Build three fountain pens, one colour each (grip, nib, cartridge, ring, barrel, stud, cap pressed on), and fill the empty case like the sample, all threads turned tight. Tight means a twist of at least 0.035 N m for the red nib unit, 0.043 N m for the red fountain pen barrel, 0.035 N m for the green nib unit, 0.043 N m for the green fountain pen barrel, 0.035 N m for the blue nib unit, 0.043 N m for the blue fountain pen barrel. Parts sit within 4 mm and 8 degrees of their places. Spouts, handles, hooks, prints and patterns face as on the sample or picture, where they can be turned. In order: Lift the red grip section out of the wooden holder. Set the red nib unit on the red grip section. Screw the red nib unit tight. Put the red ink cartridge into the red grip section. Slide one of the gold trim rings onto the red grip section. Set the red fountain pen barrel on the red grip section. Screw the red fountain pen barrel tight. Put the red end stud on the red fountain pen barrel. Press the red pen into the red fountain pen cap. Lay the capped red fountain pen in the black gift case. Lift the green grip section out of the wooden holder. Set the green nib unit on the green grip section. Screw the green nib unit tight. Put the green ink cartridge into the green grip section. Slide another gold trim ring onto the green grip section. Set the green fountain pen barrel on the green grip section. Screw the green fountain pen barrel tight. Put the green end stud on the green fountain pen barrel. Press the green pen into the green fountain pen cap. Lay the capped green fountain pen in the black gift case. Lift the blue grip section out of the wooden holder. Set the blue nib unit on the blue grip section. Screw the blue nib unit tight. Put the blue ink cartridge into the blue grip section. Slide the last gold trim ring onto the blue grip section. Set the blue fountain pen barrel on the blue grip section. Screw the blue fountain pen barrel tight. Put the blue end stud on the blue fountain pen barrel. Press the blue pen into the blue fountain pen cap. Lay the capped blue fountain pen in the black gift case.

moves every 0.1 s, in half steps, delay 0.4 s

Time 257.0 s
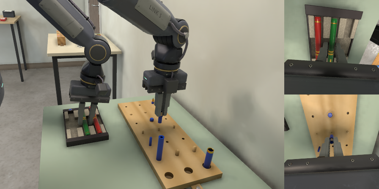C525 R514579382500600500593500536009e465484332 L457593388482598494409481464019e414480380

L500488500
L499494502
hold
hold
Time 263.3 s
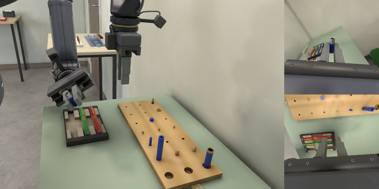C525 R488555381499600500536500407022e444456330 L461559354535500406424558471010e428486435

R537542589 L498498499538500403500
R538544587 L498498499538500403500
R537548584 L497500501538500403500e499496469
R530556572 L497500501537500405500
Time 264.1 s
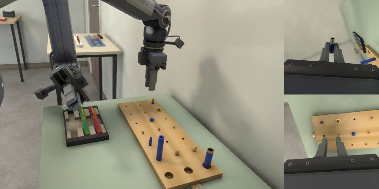C525 R508575418500600499535500407022e458490364 L461559354535500406555581521010e428483422

R498530499 L498498499516500457500
R498518499 L498500499509500476500
R498506499 L498500499
hold
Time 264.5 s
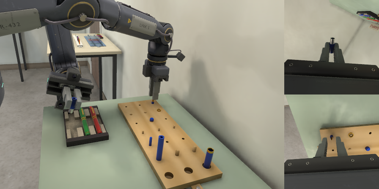C525 R511588426500600500536500407022e458507373 L461559354535500406591523534010e427482415

hold
hold
hold
hold
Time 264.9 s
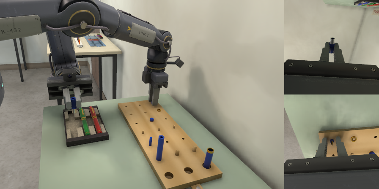C525 R511593426500600500536500407022e458510373 L461559354535500406594499535010e427482413

R497498496
hold
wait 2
R498498499500500500478
hold
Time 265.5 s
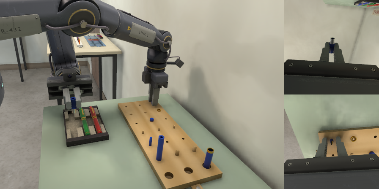C525 R511593426500600500536500407022e458510373 L461559354535500406594500535010e427482413

hold
hold
hold
hold
R498496499
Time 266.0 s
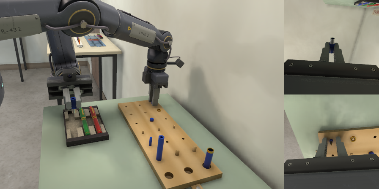C525 R511593426500600500536500407022e458510373 L461559354535500406594500535010e427482413

R498488499
R496476498
R495454496
R493438488
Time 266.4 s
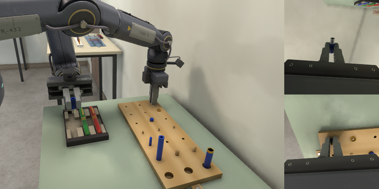C525 R511593426500600500536500407008e458510373 L461559354535500406594500535010e427482413

R482432467
R469430443
R463438425e500400422
R461448415
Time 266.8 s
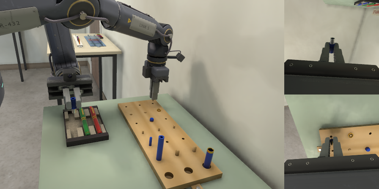C525 R511586425500600500536500407008e458505372 L461559354535500406594500535010e427482413

R458452411
R456454412
R453456413
R452456415
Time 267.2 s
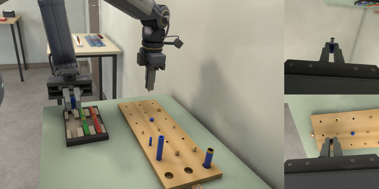C525 R505572412501600500536500407008e458485360 L460559354535500406594500535010e427482413

R449456416
R447458417
R441464419
R435466422
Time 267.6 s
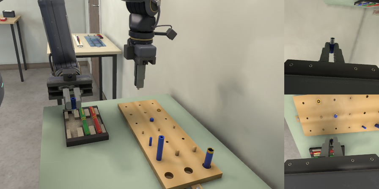C525 R496562393501600500536500407008e452467342 L461559354535500406594500535010e427482413

R430472429
R424476432
R422482441
R423488452
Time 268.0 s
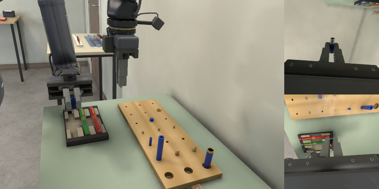C525 R484554375501600500536500407008e441453327 L461559354535500406594500535010e427482413

R440500469
R459512483
R477518493
R487518498
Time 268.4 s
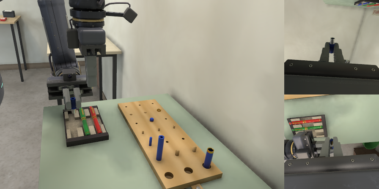C525 R467549361501600500536500407008e426445315 L461559354535500406594500535010e427482413

R496512500
hold
hold
hold
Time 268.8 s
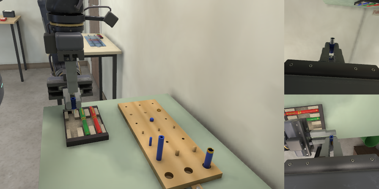C525 R459552357500600500536500407008e420443311 L461559354535500406594500535010e427482413

hold
hold
R498498504
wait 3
R498500499
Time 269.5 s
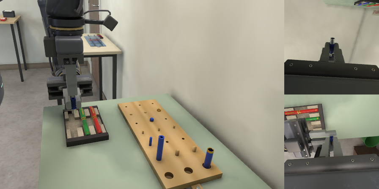C525 R459553357500600500536500407008e421443312 L461559354535500406594500535010e427482413

R498502499
R498506499
R496510500
R496512500
R497510501500508500500
R497506501500542500500
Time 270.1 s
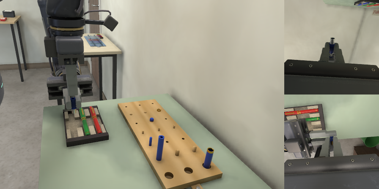C525 R460553357500600500536500407008e422443312 L461559354535500406594500535010e427482413

R497502501500580500500
R497502501500598500500
R497502501500602500500
R497502501500602500500
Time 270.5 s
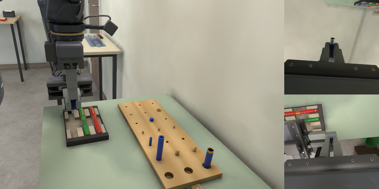C525 R460556357500600500533500406008e423443313 L461559354535500406594500535010e427482413

R497502501500602500500
R497502501500600500500e499498511
R497502501500600500500
R497504501498602499500
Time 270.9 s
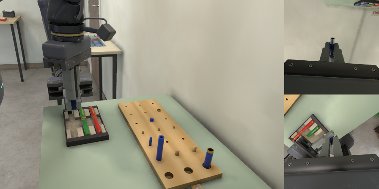C525 R460556357500600500468500405008e422442315 L461560354535500406594500535010e427482413

R497504501498602499500
R497502501501604498500
R497502501501596498500
R497504501500558500500
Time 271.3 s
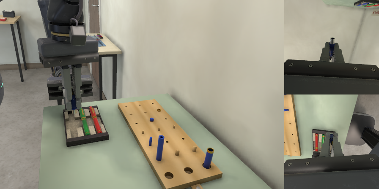C525 R460556357499600500412500453008e421442318 L461559354535500406594500535010e427482413

hold
hold
hold
R497498501
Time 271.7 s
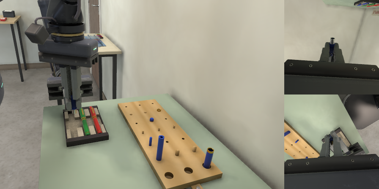C525 R459556357500600500403500525008e419440321 L461559354535500406594500535010e427482413

hold
hold
hold
R497498501
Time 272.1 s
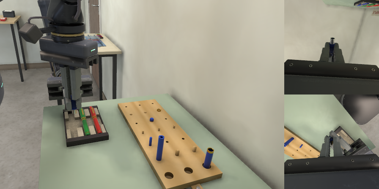C525 R459556357499600500406499534008e419440322 L461559354535500406594500535010e427482413

hold
hold
hold
hold
R497500501500500500510
R497500501500500500507
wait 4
R499500502501474498500
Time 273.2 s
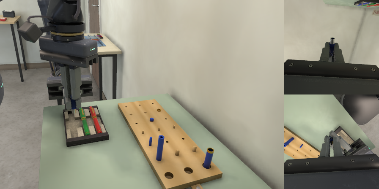C525 R459556357500600500406500534009e418440321 L461559354535500406594500535010e427482413

R500502500501428498500
R498502499500394500500
R497500501498382499500
R497498501500384500500
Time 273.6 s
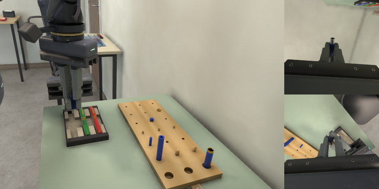C525 R459556357500600500405500532015e418440321 L461559354535500406594500535010e427482413

R497498501500382500500
R498498499500382500500
R497498501500382500500
R497498501500384500500
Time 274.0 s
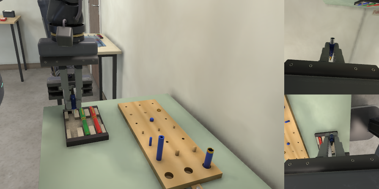C525 R459556357500600500410500456015e420441319 L461559354535500406594500535010e427482413

R497496501500382500500
R497496501500382500500
R497498501500384500500
R497498501500382500500
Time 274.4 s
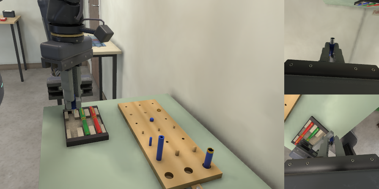C525 R459556357500600500479500402015e422442316 L461559354535500406594500535010e427482413

R497498501500384500500
R497498501500380500500
R497498501500384500500
R500498500501382498500e511512481
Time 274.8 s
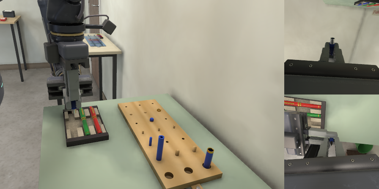C525 R459556357500600500562500422015e423444312 L461559354535500406594500535010e427482413

R497498501501382498500
R497498501500382500500
R497498501500382500500
R497498501500380500500
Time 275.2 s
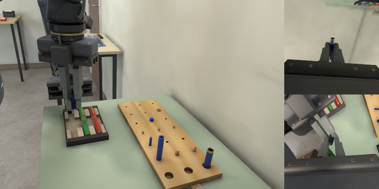C525 R459556357500600500600500499015e425445309 L461559354535500406594500535010e427482413

R497498501500380500500
R497498501500380500500
R498498499501384498500
R497498501501384498500
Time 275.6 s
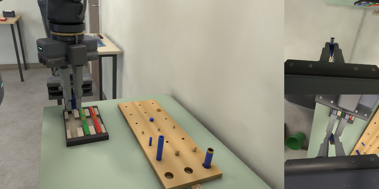C525 R459556357500600500564500577015e427447306 L461559354535500406594500535010e427482413

R497496501500382500500
R497498501500408500500
R497498501500454500500
hold
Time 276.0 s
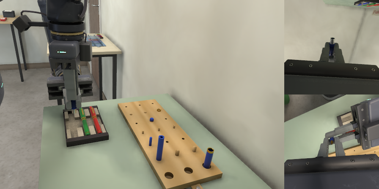C525 R460555357500600500480500598015e429449302 L461559354535500406594500535010e427482413

hold
hold
R499498502500500500494
hold
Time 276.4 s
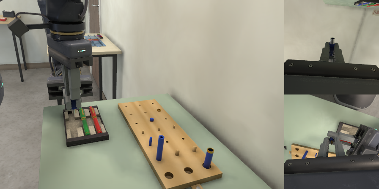C525 R459555357500600500433500574015e430451300 L461559354535500406594500535010e427482413

R497500501500500500494
hold
hold
R497498501498500499497
hold
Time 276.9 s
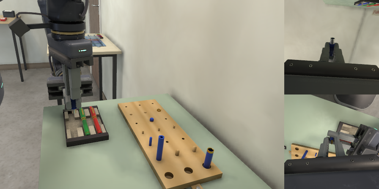C525 R460555357500600500433499574015e430452300 L461559354535500406594500535010e427482413

R497498501501500498497
R497498501501500498497
R497498501500500500500
R497498501500500500497
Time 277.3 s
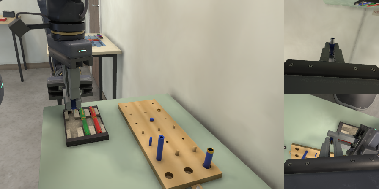C525 R460555357500600500433500574009e431452300 L461559354535500406594500535010e427482413

hold
R497498501500528500500
R497498501500574500500e499496506
R497498501500604500500
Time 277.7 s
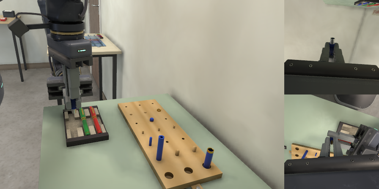C525 R460555357500600500433500574008e430451300 L461559354535500406594500535010e427482413

R497498501500618500500
R497498501500616500500
R497498501500618500500
R497498501500620500500
